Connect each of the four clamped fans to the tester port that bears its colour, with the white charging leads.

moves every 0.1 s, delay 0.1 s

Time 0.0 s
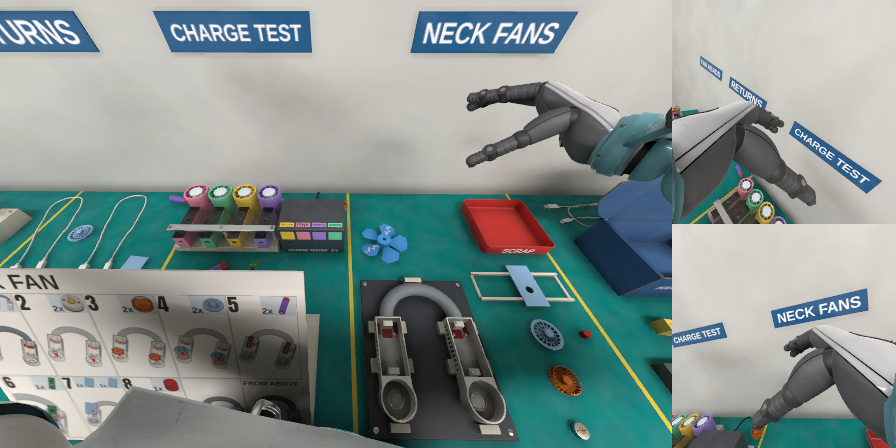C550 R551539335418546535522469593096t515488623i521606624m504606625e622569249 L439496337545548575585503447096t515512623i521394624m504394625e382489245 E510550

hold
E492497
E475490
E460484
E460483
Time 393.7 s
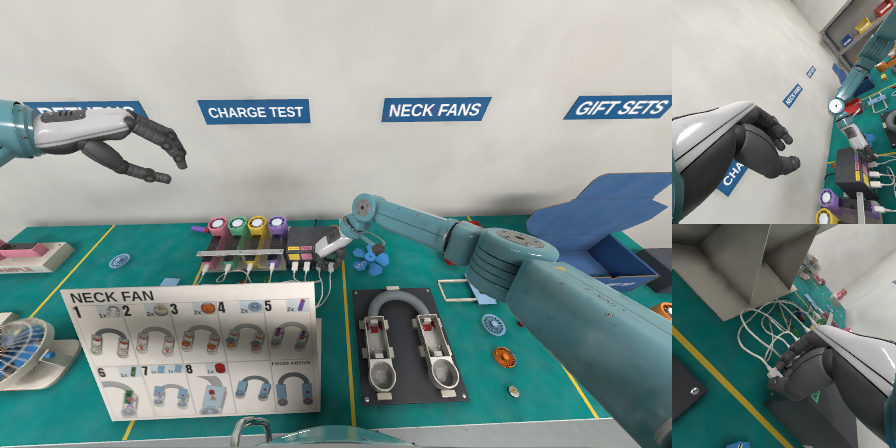C546 R495636345501600501402501482010t517532624i521559625m501555624e565570302 L430549335540587529429550450021t515471624i521436625m504435625e366533246 E500546

hold
R502500503501498500500
R502500504501496500500
R502500505501496500500
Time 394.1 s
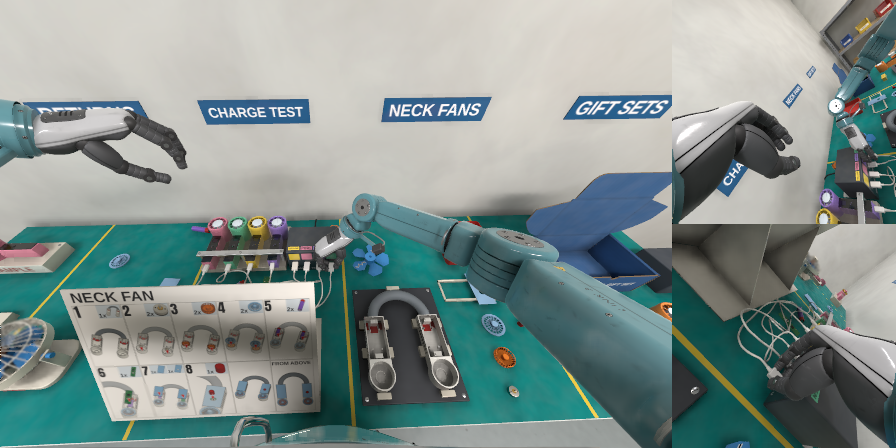C546 R495636345501600501402501479010t517532624i521559625m501555625e564570303 L430549335540587529429550450021t515471624i521436625m504435625e366533246 E500546

R502500506501496500500t501539481i498474487
hold
hold
R501500504t500539480
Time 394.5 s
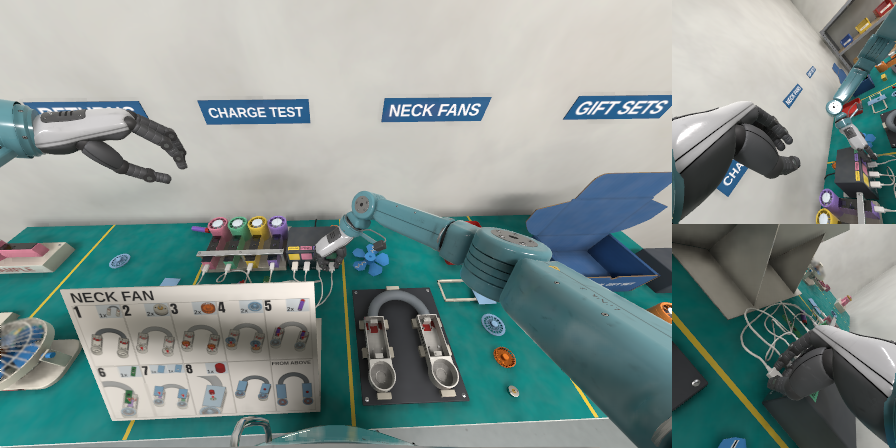C546 R495636346501600502403501476010t517532625i522559625m501555625e562570303 L430549335540587529429550450021t515471624i521436625m504435625e366533246 E500546

hold
hold
R501500506
R501500508t499539481m504485492
R501500508
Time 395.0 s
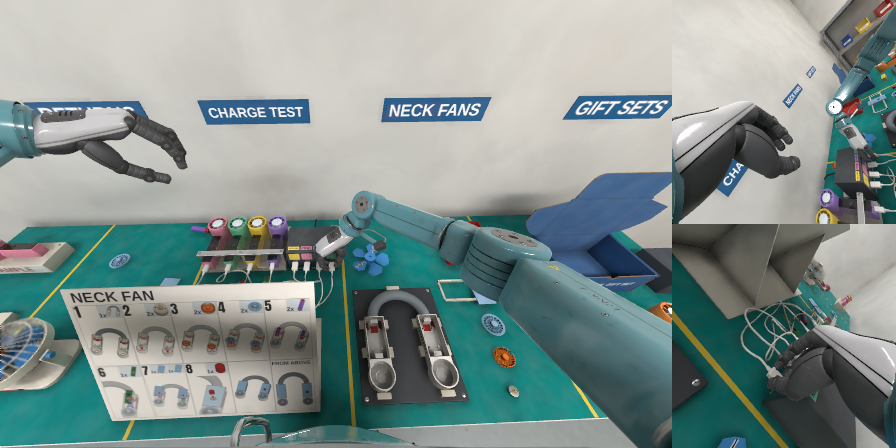C546 R495636346501600501403501476010t517532624i522559625m503555625e562570303 L430549335540587529429550450021t515471624i521436625m504435625e366533246 E500546

L500501501
hold
hold
R500501505501502500500
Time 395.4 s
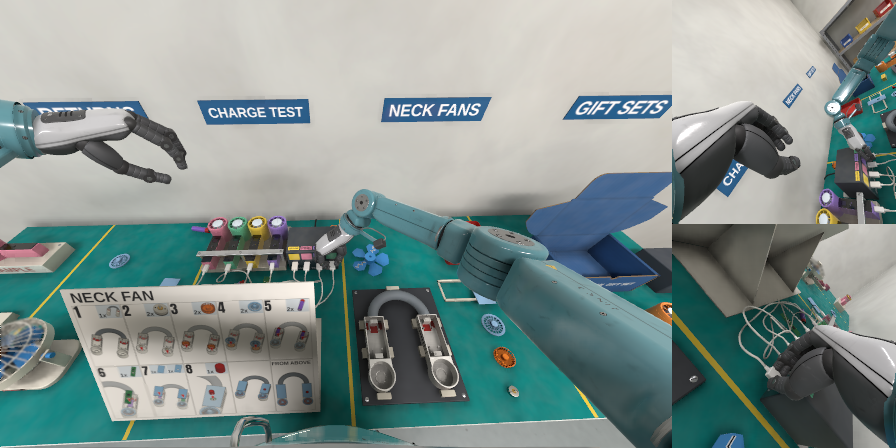C546 R495636347501600502403501476011t518532625i523557625m509556625e561569303 L430549335540587529429550450021t515471624i521436625m504435625e366533246 E500546

R500501506501504500500
R500501506501505500500t498540480i497477488m496485492
R500501507501504500500
hold
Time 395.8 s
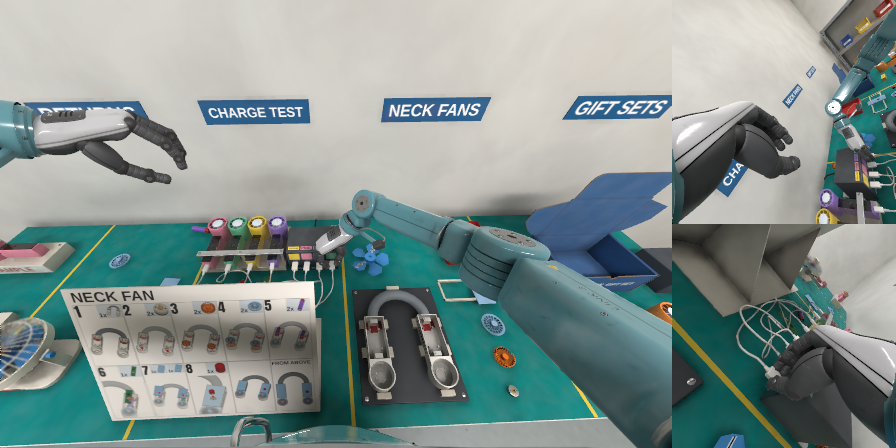C546 R495636347501600501402501481010t518532625i521558625m505556625e562570303 L430549335540587529429550450021t515471624i521436625m504435625e366533246 E500546

Rt503540479i499476488m500486493
hold
hold
R500500505501502500500
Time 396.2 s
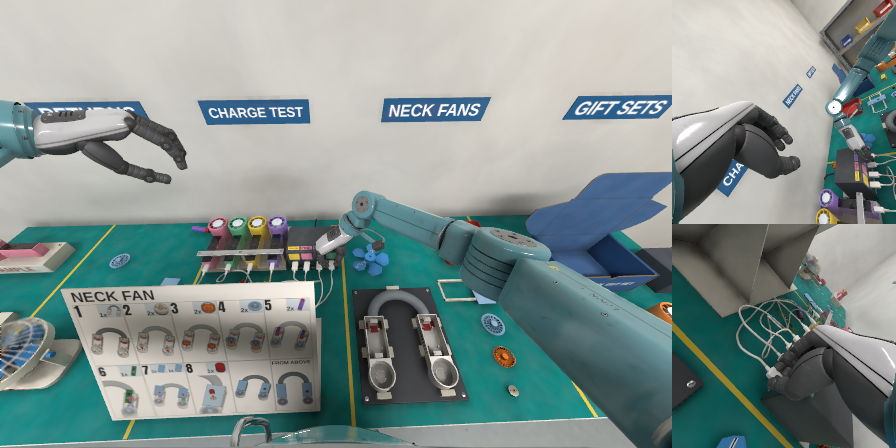C546 R495636348501600502402501481010t519532624i520558625m506556625e562570303 L430549335540587529429550450021t515471624i521436625m504435625e366533246 E500546

R500500503501503500500
R500500501501503500500
R500500500501503500500
R500500499501503500500
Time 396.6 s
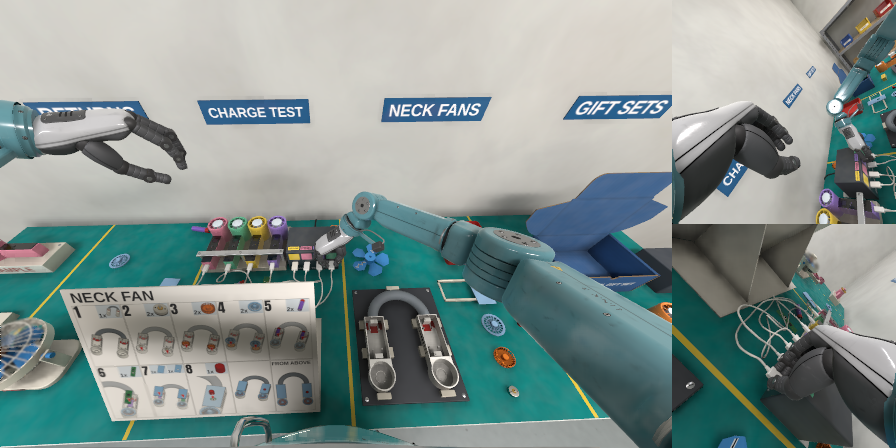C546 R495636347501600502401501484010t518532624i520558625m506556625e564570302 L430549335540587529429550450021t515471624i521436625m504435625e366533246 E500546

R500500498500503500500
hold
hold
hold
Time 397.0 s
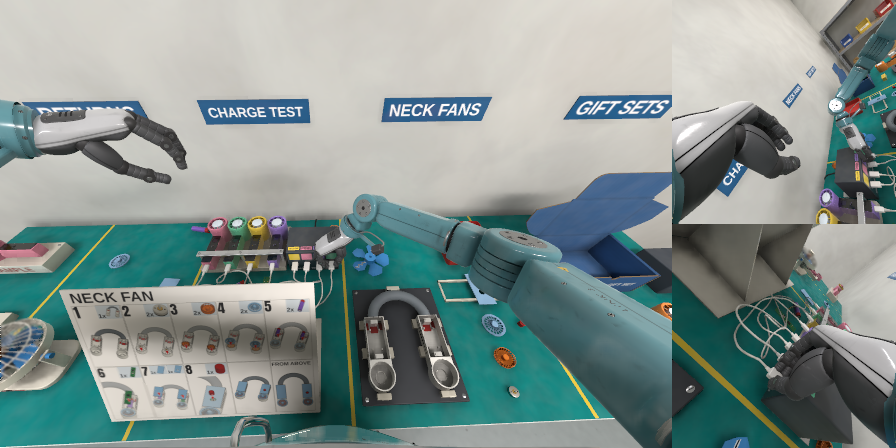C546 R495636346501600503401501487010t517532624i520558625m505557626e566570302 L430549335540587529429550450021t515471624i521436625m504435625e366533246 E500546

Rt499499499i500499500m500499500
Rt498485499i500499500
Rt498481499
Rt499485499
Rt500497501i500499500
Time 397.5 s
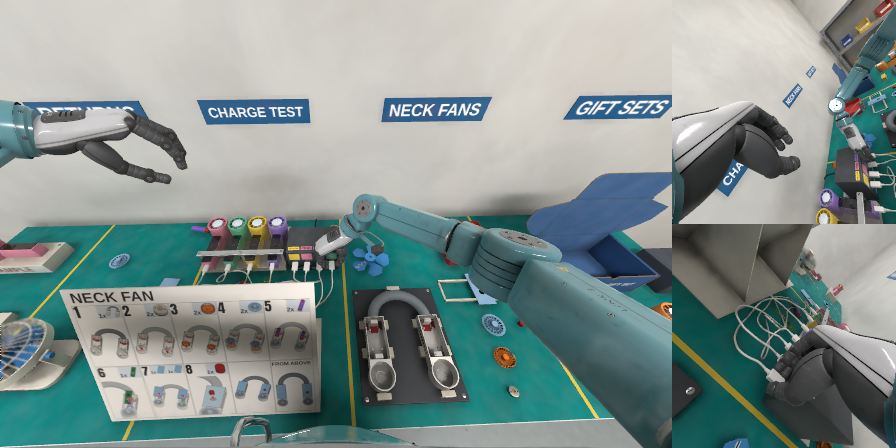C546 R495636346501600503401501487024t515519624i520558625m505557626e566570302 L430549335540587529429550450021t515471624i521436625m504435625e366533246 E500546

Rt501507501
Rt501510501m500499500
Rt501508500
hold
